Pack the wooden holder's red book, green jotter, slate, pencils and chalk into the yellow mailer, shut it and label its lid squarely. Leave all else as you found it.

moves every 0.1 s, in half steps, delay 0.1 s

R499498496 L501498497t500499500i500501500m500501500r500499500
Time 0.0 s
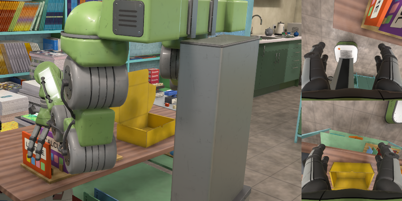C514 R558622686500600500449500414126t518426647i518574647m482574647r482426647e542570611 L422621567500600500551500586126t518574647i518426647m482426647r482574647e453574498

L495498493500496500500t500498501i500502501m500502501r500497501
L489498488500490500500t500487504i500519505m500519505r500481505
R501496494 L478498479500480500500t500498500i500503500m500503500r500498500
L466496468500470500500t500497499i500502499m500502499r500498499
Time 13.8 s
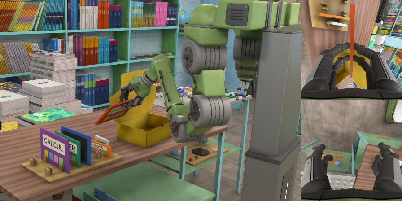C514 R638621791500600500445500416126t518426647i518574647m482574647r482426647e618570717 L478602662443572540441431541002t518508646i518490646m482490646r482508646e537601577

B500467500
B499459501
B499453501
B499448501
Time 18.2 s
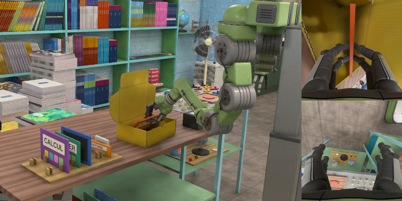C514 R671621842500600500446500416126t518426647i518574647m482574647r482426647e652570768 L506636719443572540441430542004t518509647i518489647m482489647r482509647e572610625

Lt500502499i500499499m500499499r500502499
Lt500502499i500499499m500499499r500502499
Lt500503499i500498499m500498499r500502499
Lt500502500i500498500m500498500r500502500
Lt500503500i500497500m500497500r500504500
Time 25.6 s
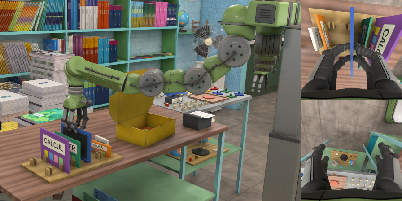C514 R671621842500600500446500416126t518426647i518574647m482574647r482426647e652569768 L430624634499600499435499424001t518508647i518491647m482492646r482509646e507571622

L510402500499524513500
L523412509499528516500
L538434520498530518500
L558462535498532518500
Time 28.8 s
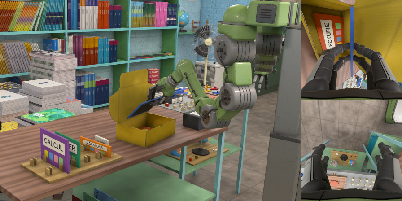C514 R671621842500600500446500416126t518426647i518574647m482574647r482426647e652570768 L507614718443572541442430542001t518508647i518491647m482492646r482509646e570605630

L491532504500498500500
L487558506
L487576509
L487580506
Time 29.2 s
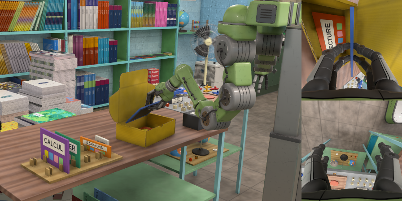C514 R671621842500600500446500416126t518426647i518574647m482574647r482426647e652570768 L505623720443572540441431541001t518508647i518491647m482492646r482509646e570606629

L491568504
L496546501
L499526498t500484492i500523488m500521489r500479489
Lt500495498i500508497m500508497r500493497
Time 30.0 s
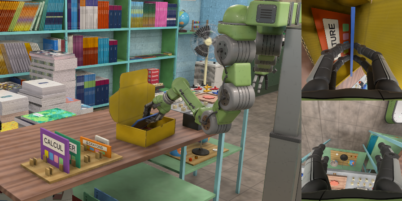C514 R671621842500600500446500416126t518426647i518574647m482574647r482426647e652570768 L504636721443572540441431541005t518510647i518489647m482490647r482511646e570610628

Lt500503499i500497499m500497499r500504499
Li500497500r500503500
Lm500498500r500501500
Lr500499500
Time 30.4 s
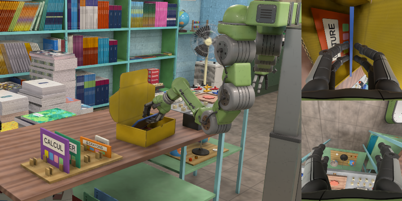C514 R671621842500600500446500416126t518426647i518574647m482574647r482426647e652570768 L504636721443572540441430541011t518513646i518486646m482487646r482514646e570610628

Lt500502500i500498500m500498500r500500501
L499502498495500493500r500501501
L499504498491500487500t500504501i500497500m500497501r500504501
L497506499485500479500i500497500m500497500r500504500
L499510498479500473500t500503500m500497500
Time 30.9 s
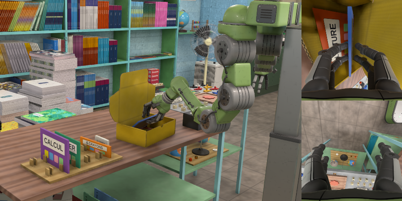C514 R671621842500600500446500416126t518426647i518574647m482574647r482426647e652570768 L503637721446575538438434543015t518516646i518484647m482484646r482515647e569609630

L499512498477500467500t500504500i500496500m500496500r500504500
L501516497477500467500t500502500i500498500m500498500r500502500
L502522496477500467500t500505500i500495500m500495500r500505500
L502526496477500467500t500502500i500498500m500498500r500503500
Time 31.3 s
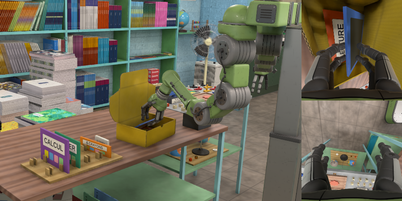C514 R671622842500600500446500416126t518426647i518574647m482574647r482426647e652570768 L504640721464590525427456551024t518520647i518480647m482480647r482519647e562603639

L502530496477500467500t500506500i500495500m500494500r500506500
L502534496476500468500t500502500i500498500m500498500r500503500
L504532495476500468500t500506500i500494500m500494500r500506500
L504528495478500469500
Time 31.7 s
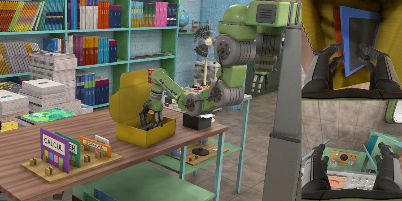C514 R671621842500600500446500416126t518426647i518574647m482574647r482426647e652570768 L505647720486598510419483556033t518525647i518476647m482476647r482524647e554596649

L505524494482500474500i500497499r500505501
L504520492486500480500m500501499
L501506497493500490500
Li500501500r500501500
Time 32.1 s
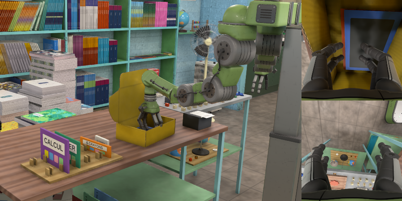C514 R671622842500600500446500416126t518426647i518574647m482574647r482426647e652570768 L506652719504600497418505557041t518529647i518471647m482471647r482529647e547590657

Lr500499500
hold
L501496497t500497500i500503500m500503500r500497500
L501486497500498500500t500496499i500505499m500505499r500496499
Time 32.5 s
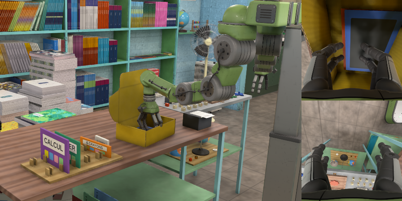C514 R671621842500600500446500416126t518426647i518574647m482574647r482426647e652570768 L506652719506600496418507557041t518529647i518472647m482471647r482529647e546589657

L499474496498494501500t500491498i500513497m500513497r500488497
L491460487498488504500t500496500i500504500m500504500r500496500
L483450475499484506500t500497501i500503501m500503501r500497501
L467442459498478508500t500497501i500500501m500501501r500499501
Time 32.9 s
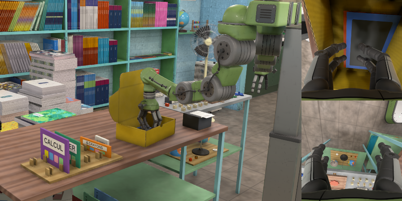C514 R671622842500600500446500416126t518426647i518574647m482574647r482426647e652570768 L505648718505600495416506554025t518522646i518480645m482480645r482521645e546588657

L454442447498474508500t500495498i500507498m500507498r500493498
L440446434498474508500t500498500i500502500m500502500r500498500
L433454424496474508500t500495498i500508498m500507498r500493498
L431460421496472508500t500489497i500515495m500515495r500485495
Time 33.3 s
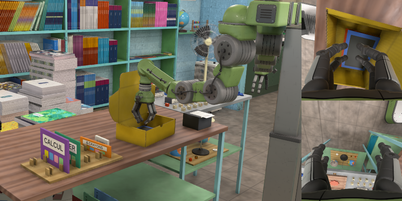C514 R671621842500600500446500416126t518426647i518574647m482574647r482426647e652570768 L496636709499600496408501539019t518518645i518483645m482483645r482518645e545586652

L430462420496470508500t500501501i500498501m500498501r500501501
L429468418497470507500
L427474419499468506500
L427482419500466507500
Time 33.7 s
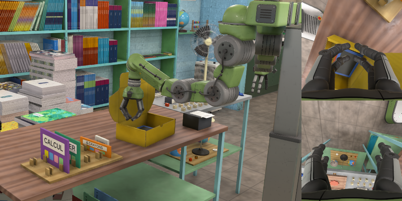C514 R671621842500600500446500416126t518426647i518574647m482574647r482426647e652570768 L482629693496600493402497519014t518516646i518486645m482486645r482514645e540584645

L425486416500464507500
L425490416501464504500r500501500
L425490416502464503500e459488475
L425492416502464503500e459486472
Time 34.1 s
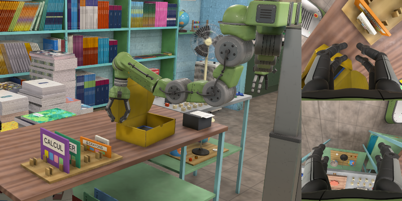C514 R671621842500600500446500416126t518426647i518574647m482574647r482426647e652570768 L467626676494600492400493494021t518519647i518482646m482481647r482518646e533583639

L425492416502464506500e461484471
L425492416502464506500e459486472
Re499500503 L425492416502464506500e453486474
L427492415501464504500
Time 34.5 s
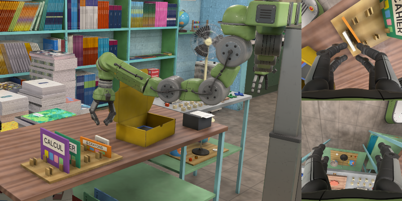C514 R671621842500600500446500416126t518426647i518574647m482574647r482426647e652570768 L451625659493599492405491469021t518519647i518481646m482481647r482519646e525579633

L426492417502464506500
L425492416502464506500
L429492418503464505500
L436492425503468505500
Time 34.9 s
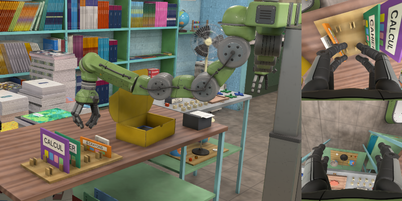C514 R671621842500600500446500416126t518426647i518574647m482574647r482426647e652570768 L436623642492599491417489446021t518519647i518481646m482481647r482519646e514575627

L444494437502472506500
L461494454501480504500
L475496471499488503500
L490498485501494502500
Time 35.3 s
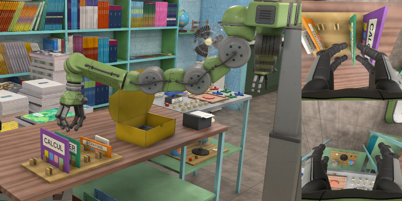C514 R671621842500600500446500416126t518426647i518574647m482574647r482426647e652570768 L424622629492599491430488430021t518519647i518481646m482481647r482519646e505569622

hold
hold
hold
L501512497
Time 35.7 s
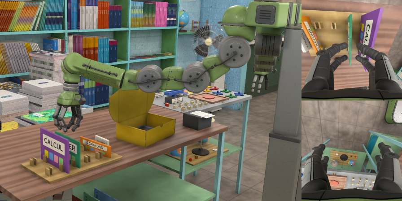C514 R671621842500600500446500416126t518426647i518574647m482574647r482426647e652570768 L423622628491599491432488428021t518519647i518481646m482481647r482519646e504568621

L501524497498500501500
L501540497
L502546499t500497500i500503500m500503500r500498500
L502540499t500495500i500505500m500505500r500495500
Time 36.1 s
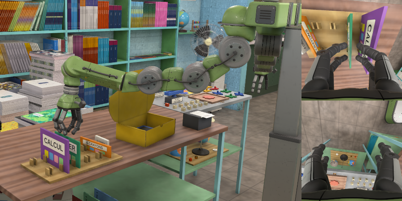C514 R671621842500600500446500416126t518426647i518574647m482574647r482426647e652570768 L423627628491599490432487428021t518519647i518481646m482481647r482519646e504570621

L501526497t500495500
Lt500495500i500505500m500505500r500495500
L502504496t500495500i500505500m500505500r500495500
Lt500495500i500505500m500505500r500495500
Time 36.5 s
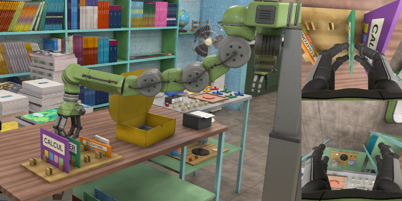C514 R671621842500600500446500416126t518426647i518574647m482574647r482426647e652570768 L423633628491599491432487428011t518513647i518486647m482486647r482514646e505572621

Lt500495500i500505500m500505500r500495500
Lt500495500i500505500m500505500r500495500
Lt500500499i500500499m500501500r500495500
Lt500495497i500507497m500507497r500494497
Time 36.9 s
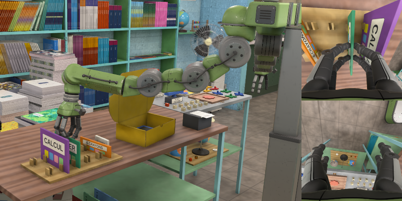C514 R671621842500600500446500416126t518426647i518574647m482574647r482426647e652570768 L423633628491599491432487428003t518509648i518490648m482490647r482510647e505572621

Lt500488494i500517492m500517492r500485492
L502498499t500482491i500526486m500526486r500477486
L502486499t500482491i500526485m500526485r500476486
L503472498
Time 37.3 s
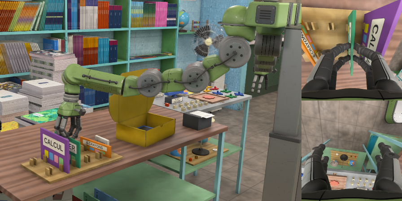C514 R671621842500600500446500416126t518426647i518574647m482574647r482426647e652570768 L423633628491599491432487428000t518508646i518491646m482491646r482508646e505572621

L503450498
L506434501500502500500i500525486m500525486
L516426509499506503500
L531432517499512506500
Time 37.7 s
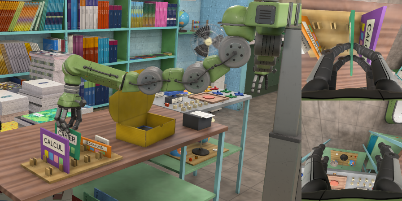C514 R671621842500600500446500416126t518426647i518574647m482574647r482426647e652570768 L423622629490599491431486429000t518507646i518491646m482492646r482508646e505569622

L552448532498518508500
L568466546500524510500
L582486555499530513500
L590494560499534516500
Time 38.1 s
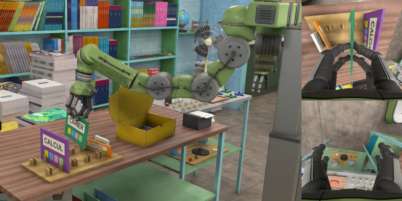C514 R671621842500600500446500416126t518426647i518574647m482574647r482426647e652570768 L434613636482598492423481439000t518507646i518491646m482492646r482508646e514575624

L594500562499534516500
L592500563499534516500
L592500563499536516500
L592500563499536516500
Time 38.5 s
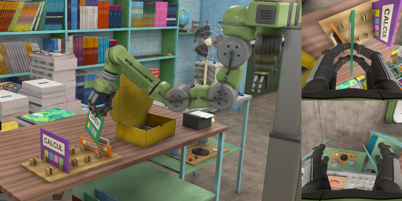C514 R671621842500600500446500416126t518426647i518574647m482574647r482426647e652570768 L452612650468595497414470459000t518507646i518491646m482492646r482508646e533587626

L593502565499536516500
L591502566499534516500
L588502568499534516500
L582500573499536516500
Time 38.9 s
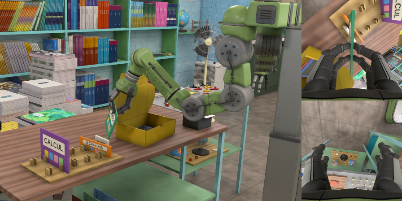C514 R671621842500600500446500416126t518426647i518574647m482574647r482426647e652570768 L470612664457590504411459482000t518507646i518491646m482492646r482508646e550595626

L572500577500536517500
L567500583500534517500
L562500586499534516500e534510503
L558500591499536516500
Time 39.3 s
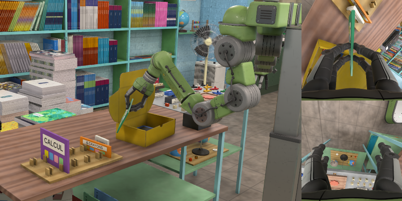C514 R671621842500600500446500416126t518426647i518574647m482574647r482426647e652570768 L484612681449585515415448504000t518507646i518491646m482492646r482508646e561601626

L554506592500536517500
L554510592500536517500
L551512591500534517500
L548516591501534516500
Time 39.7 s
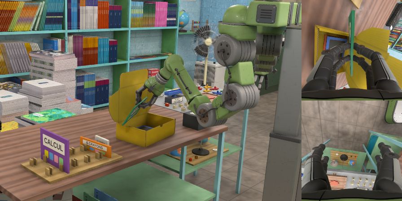C514 R671622842500600500446500416126t518426647i518574647m482574647r482426647e652570768 L495613701444579526425438525000t518507646i518491646m482492646r482508646e566602628

L544516581500530514500
L538514569501526512500
L526510548501520509500
L515508529502514506500
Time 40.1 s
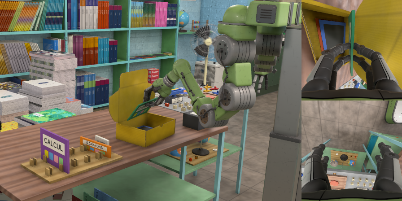C514 R671622842500600500446500416126t518426647i518574647m482574647r482426647e652570768 L503616718443573537438432539000t518507646i518491646m482492646r482508646e568604631

L508502512
hold
hold
hold
hold
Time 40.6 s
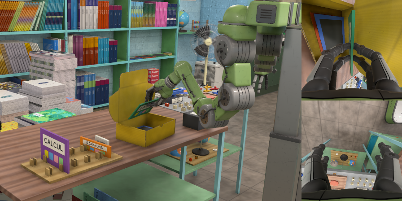C514 R671621842500600500446500416126t518426647i518574647m482574647r482426647e652570768 L505617720443572540441431542000t518507646i518491646m482492646r482508646e569605632

hold
L497512499
L494530502501502502500
L491556504
L490572507
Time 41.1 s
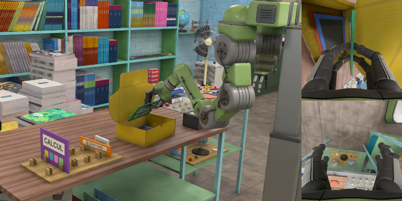C514 R671621842500600500446500416126t518426647i518574647m482574647r482426647e652570768 L504621721443572540442430542000t518507646i518491646m482492646r482508646e569606631

L490574507
L492562506
L496542501
L499522498500500500500t500487494i500520490m500519490r500482491
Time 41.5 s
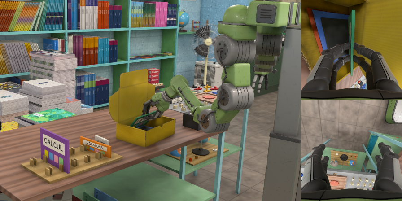C514 R671621842500600500446500416126t518426647i518574647m482574647r482426647e652570768 L502635723443572540442431542000t518507646i518491646m482492646r482508646e569609630

L499508498t500496498i500507497m500507497r500494497
Lt500501500i500499500m500499500r500501500
Lt500501500i500499500m500499500r500501500
Lt500502500i500498500m500498500r500501500
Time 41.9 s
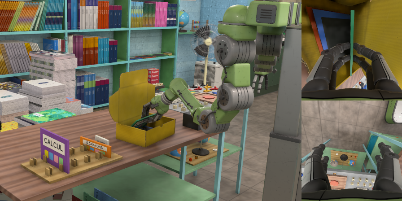C514 R671621842500600500446500416126t518426647i518574647m482574647r482426647e652570768 L501637723443572540442431542003t518509647i518490647m482490647r482509646e569610630

Lt500502500i500498500m500498500r500502500
Lt500504500i500497500m500497500r500503500
Lt500503500
hold
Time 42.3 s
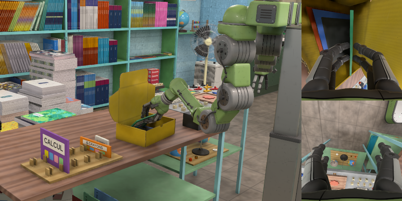C514 R671621842500600500446500416126t518426647i518574647m482574647r482426647e652570768 L501637723443572540442431542009t518512647i518487647m482487647r482512646e569610630

hold
Lt500501500i500499500r500501500
L501500497497500495500m500499500r500502500
L501502497493500490500t500502500i500498500m500498500r500503500
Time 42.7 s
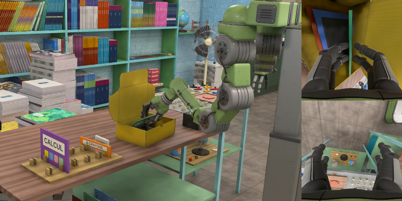C514 R671621842500600500446500416126t518426647i518574647m482574647r482426647e652570768 L502637723444572540441431542012t518514647i518486647m482486647r482513646e569610630

L499504498489500484500t500504500i500497500m500497500r500504500
L499508498484500477500t500503500i500498500
L497510499482500474500t500505500i500496500m500495500r500505500
L499514498482500474500t500502500i500498500m500498500r500503500
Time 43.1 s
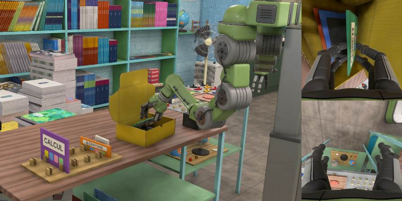C514 R671621842500600500446500416126t518426647i518574647m482574647r482426647e652570768 L502639723454582533433443548018t518517647i518483647m482483647r482517646e566607634

L501520497480500475500t500505500i500494499m500495499r500506500
L502522496481500476500t500502500i500498499m500498499r500502500
L502524496483500475500t500506500i500494500m500494500r500506500
L502526496482500474500t500502500i500497500m500497500r500502500
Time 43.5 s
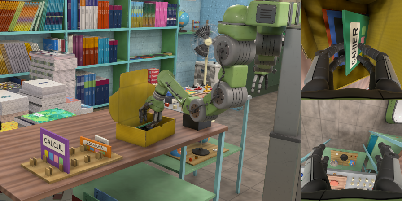C514 R671621842500600500446500416126t518426647i518574647m482574647r482426647e652570768 L502644723469593522425462554027t518521647i518479646m482479646r482521646e560602642

L504526495482500474500t500506500i500494500m500494500r500506500
L504522495483500475500
L504516495486500480500r500504500
L502510496490500485500
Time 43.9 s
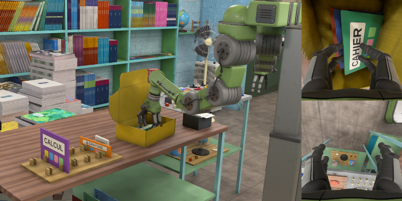C514 R671622842500600500446500416126t518426647i518574647m482574647r482426647e652570768 L503650722486599510420483557038t518527647i518473646m482473646r482527646e553597650

L502502496494500492500
hold
hold
hold
